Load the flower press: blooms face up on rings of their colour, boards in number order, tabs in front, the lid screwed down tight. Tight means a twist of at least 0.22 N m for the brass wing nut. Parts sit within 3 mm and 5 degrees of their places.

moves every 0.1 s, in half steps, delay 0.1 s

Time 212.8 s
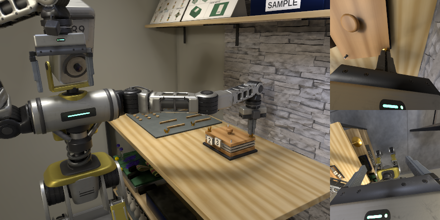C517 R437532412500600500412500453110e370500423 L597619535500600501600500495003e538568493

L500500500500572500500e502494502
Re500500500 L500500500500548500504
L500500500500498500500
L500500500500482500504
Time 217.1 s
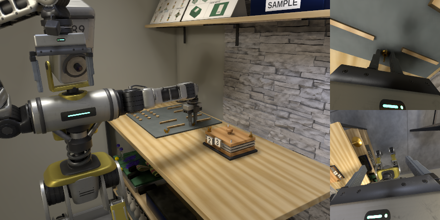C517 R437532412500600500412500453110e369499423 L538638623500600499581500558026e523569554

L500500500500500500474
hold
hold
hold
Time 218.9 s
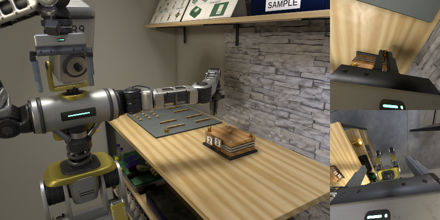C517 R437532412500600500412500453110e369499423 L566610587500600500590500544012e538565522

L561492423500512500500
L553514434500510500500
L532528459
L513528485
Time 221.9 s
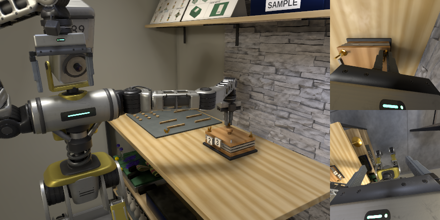C517 R437532412500600500412500453110e369499423 L579621570500600500600500506012e539568510

L500502502500606500520
L500502502500566500500
L502500500500526500500
hold
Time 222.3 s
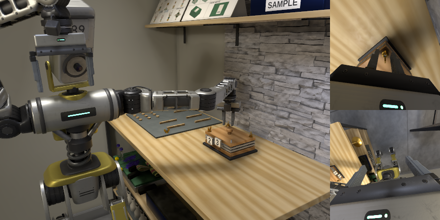C517 R437532412500600500412500453110e369499423 L579621571500600500590500456032e539569511

L502500502500498500500
L515500515500490500500
L531500529500480500500
L543500518500476500500
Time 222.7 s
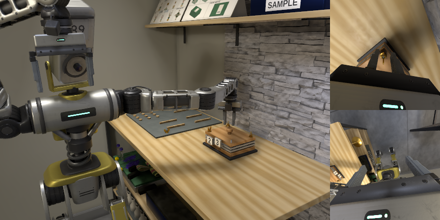C517 R437532412500600500412500453110e369499423 L582621574500600500593500462032e539569516

L544500496500476498500
L531498473500478498500
L514498459500478498500
L496500452500478500500
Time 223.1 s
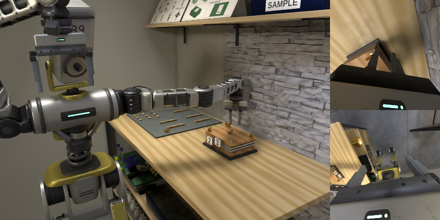C517 R437532412500600500412500453110e369499423 L588621570500600500598500479032e538568518

L482500457500476500500
L467500473500476500500e504496446
L456498500500476500500
L461498526498476500500
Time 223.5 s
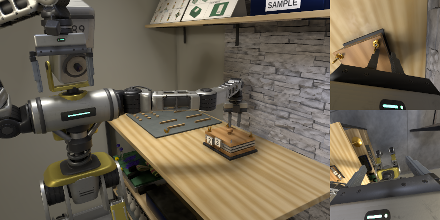C517 R437532412500600500412500453110e369499423 L582621565501600500600499496031e539568507

L476498545500476502500
L492500556500478502500
L504500558500478500500
L524500543500478500500
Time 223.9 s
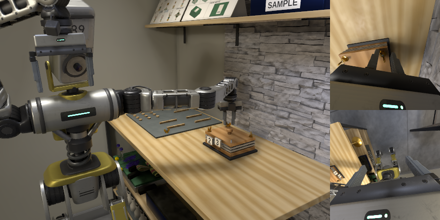C517 R437532412500600500412500453110e369499423 L580620575500600500599500513032e539568516

L541498520500478500500
L540498492502478500500
L531500471502476498500
L520500455500476498500
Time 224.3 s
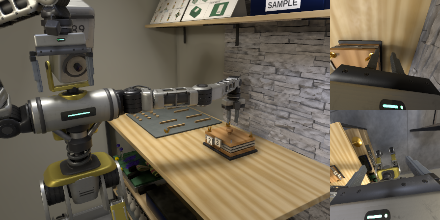C517 R437532412500600500412500453110e369499423 L587620575500600500595500530032e538567522

L508500452500478500500
L484500461498478500500
L463498478500476500500
L454498504500476500500
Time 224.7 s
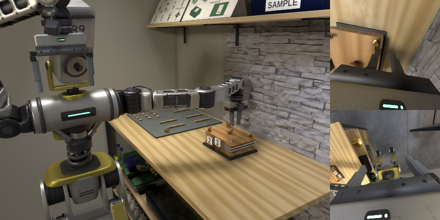C517 R438532412500600500412500453110e369499423 L585620568500600500589500546031e539568511

L457498526500478500500
L466500545498476500500
L476500553500476502500
L500498550500478502500
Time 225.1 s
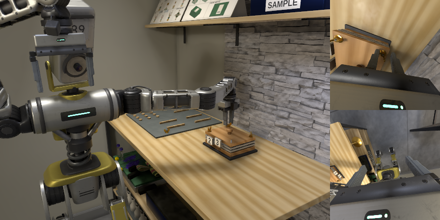C517 R437532412500600500412500453110e369499423 L578620575500600500580500560032e539568514

L526498537500478500500
L537500515500476500500
L540500490500476500500
L539500470500478498500
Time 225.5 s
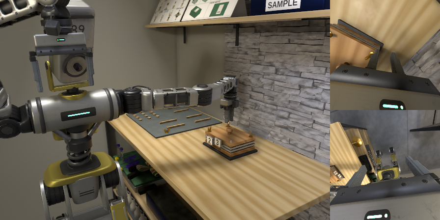C517 R437532412500600500412500453110e369499423 L584620579499600500568501573032e537567524

L530498461502478498500
L504500458500478500500
L478500463500478500500
L459500482500476500500e506500442
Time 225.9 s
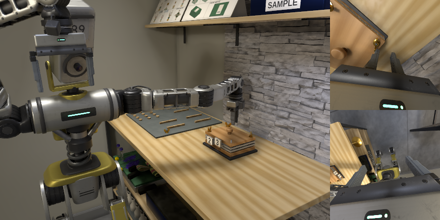C517 R437532412500600500412500453110e369499423 L585620571500600500555500583031e539568516

L450498500500476500500e505496464
L447498522500478500500
L453500534500478500500
L478500543500476502500
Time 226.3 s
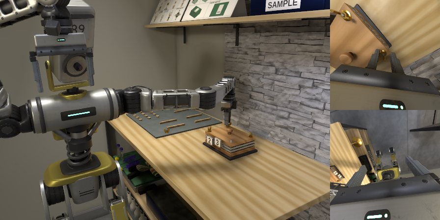C517 R437532412500600500412500453110e369499423 L575619574501600500540499592032e539568511

L504500546500476502500
L525498533500478500500
L541498514500478500500
L548500492500478500500
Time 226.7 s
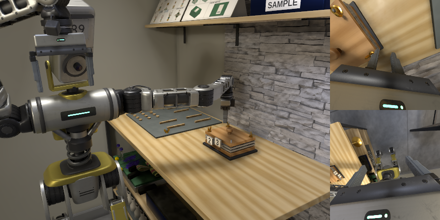C517 R437532412500600500412500453110e369499423 L579619580500600500524500597032e538567522

L543500480502476498500
L523500465500476498500
L500498458500478500500
L473498465500478500500
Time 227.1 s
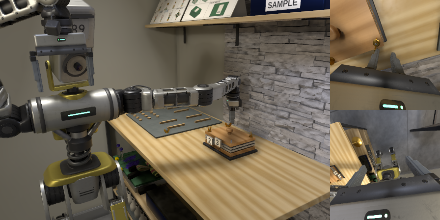C517 R437532412500600500412500453110e369499423 L584619575500600500506500600031e538567519

L455500478500480500500
L465500487498486500500
L488500491
L500500492
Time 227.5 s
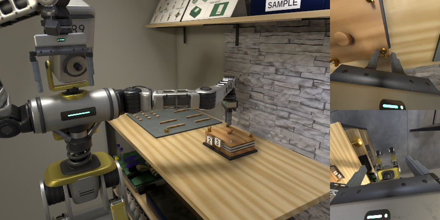C517 R437532412500600500412500453110e369499423 L578619571500600500496500600032e539568510

hold
hold
L500500502500500500468
hold
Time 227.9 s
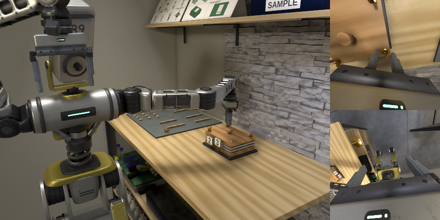C517 R437532412500600500412500453110e369499423 L578619571500600500496500600024e539568510

hold
hold
hold
hold
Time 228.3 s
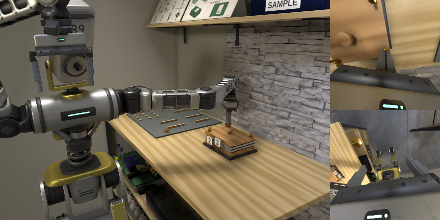C517 R437532412500600500412500453110e369499423 L579619570500600500496500600002e539568510

L500500502502546500504
L500500502502592500500
L500500502500610500500
L500500502500612500500e500494500
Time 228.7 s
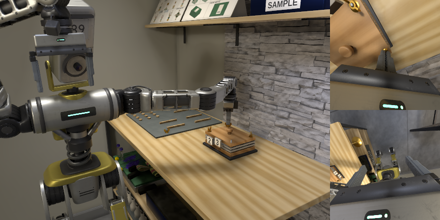C517 R437532412500600500412500453110e369499423 L579619570500600500547500588003e539568510

L500500502500612500500
L500500502500612500500
L500500502500612500500
L500500502500612500500
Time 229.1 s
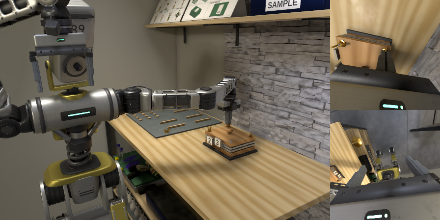C517 R437532412500600500412500453110e369499423 L579619570500600500597500525003e539568510

L500498502500612500500
L500498502500606500500
L500498502500570500500
L500500500500488500504
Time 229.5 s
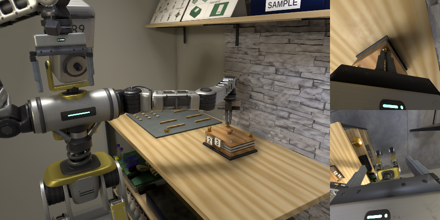C517 R437532412500600500412500453110e369499423 L579619570500600500591500459005e539569510

hold
L500500500500488500504
hold
hold
L500500500500500500523
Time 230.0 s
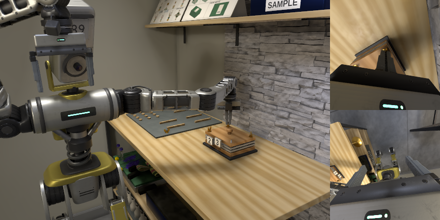C517 R437532412500600500412500453110e369499423 L579619570500600500596500472003e539569510

hold
hold
hold
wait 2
L486474505500504500500
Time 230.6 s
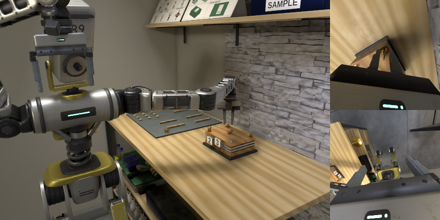C517 R437532412500600500412500453110e369499423 L579619570500600500596500473026e539569510

L468450511500510500500
L437456521500522500500
L409478530500532500500
L395492536500536500500
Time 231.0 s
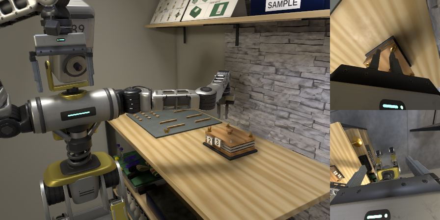C517 R437532412500600500412500453110e369499423 L566611575500600500591500459026e539568509

L393500536500536500500
L391506537500536502500
L391512537500538502500
L393518538500538502500
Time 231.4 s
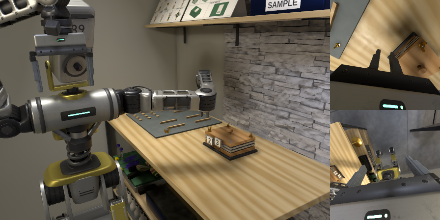C517 R437532412500600500412500453110e369499423 L543612582501600500577499436026e539569511

L397524536500536502500
L397528536500536502500
L397530536500536502500
L397528536500536500500
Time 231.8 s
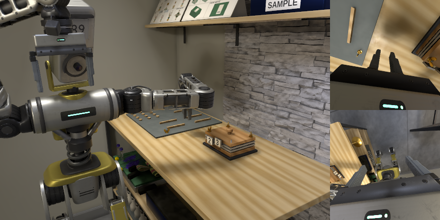C517 R437532412500600500412500453110e369499423 L521618590500600500557500418026e538569520

L397530536500536500500
L405540532500534500500
L417550527500530502500
L449550518502520502500
